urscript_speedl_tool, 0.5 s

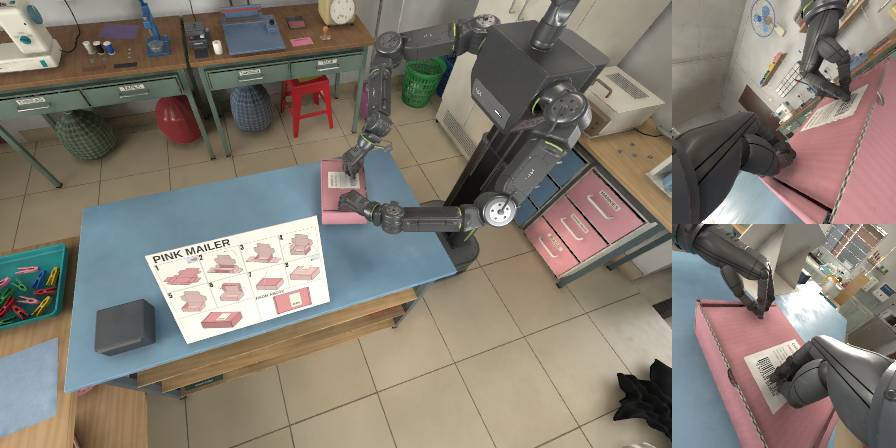R 113 873 770, 4 99 -9, -86 -1 -50, 0, tips 12 40 99, 21 42 106, 3 38 103, -11 42 102, -23 44 92. L 81 874 645, -47 81 35, 64 59 -50, 0, tips 12 -40 103, 18 -44 106, 4 -41 104, -11 -39 102, -23 -40 92. Base. Camera 1777, 5 84 54, 100 -6 0

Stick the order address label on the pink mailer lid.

speedl(in_tool([0.027, 0.042, 0.004, 0.00, 0.00, 0.00]), a=5) # right
rq_move(255) # right
set_thumb([0.000, 0.000, 0.000]) # right
set_index([0.000, 0.000, 0.000]) # right
set_middle([0.000, 0.000, 0.000]) # right
set_ring([0.000, 0.000, 0.000]) # right
set_little([0.000, 0.000, 0.000]) # right
speedl(in_tool([0.000, 0.000, 0.000, 0.00, 0.00, 0.00]), a=5) # left
rq_move(255) # left
set_thumb([0.000, 0.000, 0.000]) # left
set_index([0.000, 0.000, 0.000]) # left
set_middle([0.000, 0.000, 0.000]) # left
set_ring([0.000, 0.000, 0.000]) # left
set_little([0.000, 0.000, 0.000]) # left
set_base([0.000, 0.000, 0.000])
